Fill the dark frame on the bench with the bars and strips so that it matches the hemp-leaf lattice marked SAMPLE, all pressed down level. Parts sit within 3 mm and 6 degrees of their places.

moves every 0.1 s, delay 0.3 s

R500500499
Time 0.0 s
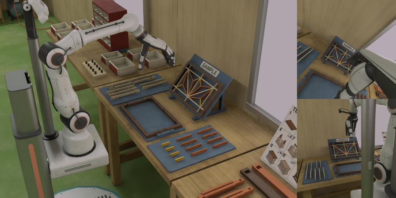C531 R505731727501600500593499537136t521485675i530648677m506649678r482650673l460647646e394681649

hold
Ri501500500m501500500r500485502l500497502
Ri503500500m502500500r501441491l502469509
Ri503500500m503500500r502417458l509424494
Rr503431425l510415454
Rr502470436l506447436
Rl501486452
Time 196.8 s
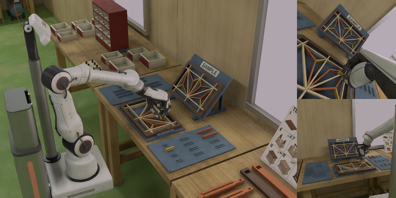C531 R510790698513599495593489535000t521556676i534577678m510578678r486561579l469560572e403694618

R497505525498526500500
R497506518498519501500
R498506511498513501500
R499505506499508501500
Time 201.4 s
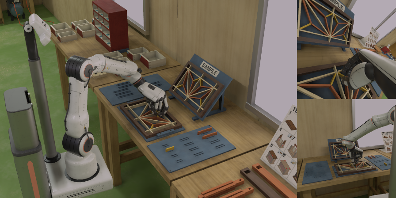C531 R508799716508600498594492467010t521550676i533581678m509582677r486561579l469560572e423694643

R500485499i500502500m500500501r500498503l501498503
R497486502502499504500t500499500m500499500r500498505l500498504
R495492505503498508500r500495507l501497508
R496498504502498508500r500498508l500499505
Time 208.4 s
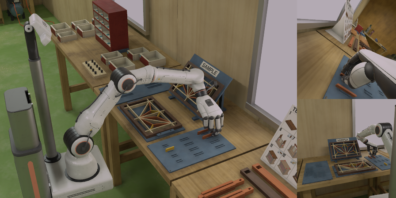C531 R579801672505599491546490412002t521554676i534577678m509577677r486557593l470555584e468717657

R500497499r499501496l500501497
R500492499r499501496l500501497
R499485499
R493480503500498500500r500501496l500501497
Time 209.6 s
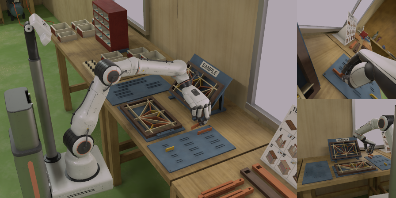C531 R561790683509599493564489424000t521556676i533577678m508577677r486560580l469560573e449704652

R445498530502482501500
R445498530502481501500
R446499531502481501500
R446500531502482501500
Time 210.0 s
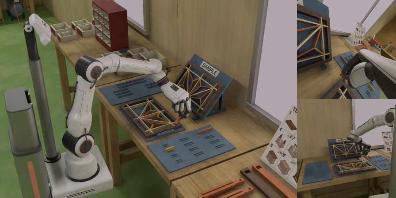C531 R537790698512599497582488444000t521556676i533577678m508577677r486560580l469560572e430696645

R447501531502482501500
R446501531502481501500
R446502531502481502500
R451503528502483502500
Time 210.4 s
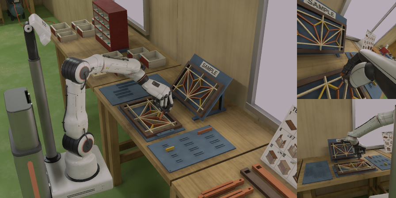C531 R513790712514599502594488469000t521556676i533577678m508577677r486560579l469560572e419693636

R462503523502486502500
R471503518502489502500
R481504512501493502500
R489504507501496502500
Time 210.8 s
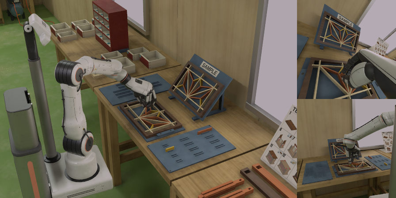C531 R490791725513599507599488495000t521556676i533577678m508577677r486560579l469560572e414693628

R495503503
R498502501501499501500
hold
R500500499
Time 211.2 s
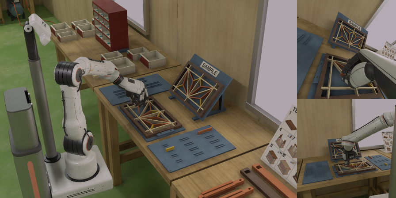C531 R480793731511599510599489507000t521556676i533577678m508577677r486560579l469560572e413693627

hold
hold
hold
Rt503527488r499501500
hold
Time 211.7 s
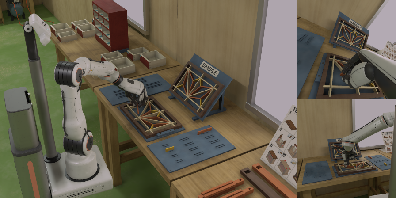C531 R479794732510599511599489508000t521556676i533577678m508577677r486560579l469560572e413693627

hold
hold
hold
R501500499
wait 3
R501504498500499500500
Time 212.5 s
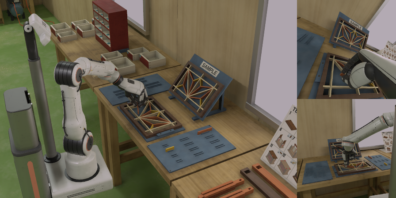C531 R480794732510599511599489508000t521556675i533577678m508577677r485561580l469560572e413693627

R501508498
R501507498501499500500
R501504497502500500500
R501502495501500500500
R500501494499500500500
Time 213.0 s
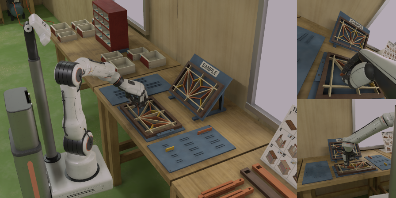C531 R480796731510599510599490509000t521556675i533577678m508577677r485561580l469560572e413693628

R500500493
R501501494498500500500
R501503498496500500500
R500505501495500500500t502527489
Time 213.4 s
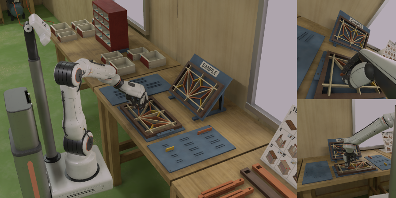C531 R480797730510599511599489509000t521556675i533577678m508577677r485561580l469560572e413693627

R499507501495500499500
R499507501495500499500
R500504500
hold
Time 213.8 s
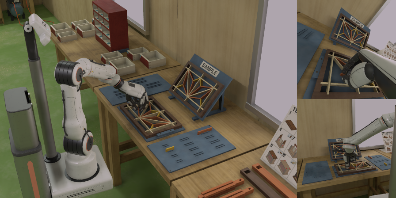C531 R480798729510599507599490509000t521556675i533577678m508577677r485561580l469560572e414693629

hold
hold
Rt501514495i499493497m500493497
Rt501500500i500499500m500499500
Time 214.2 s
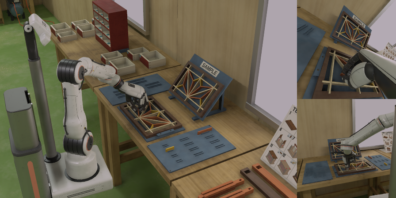C531 R480801729511599501599489510000t521556675i533577678m508577677r485561580l469560572e415693633

Rt500499500i500501500m500501500
Rt500499500i500502500m500502500
Rt500499500i500502500m500502500
Rt500498500i500502500m500502500
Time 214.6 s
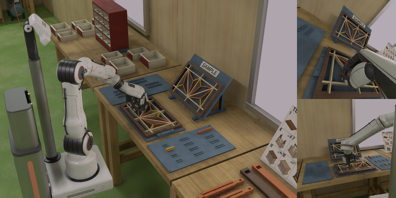C531 R480801729510599502599489510002t521554676i533577678m509578678r485561580l469560572e415693632

Rm500502500
hold
Rt500501500m499502500
R500498499
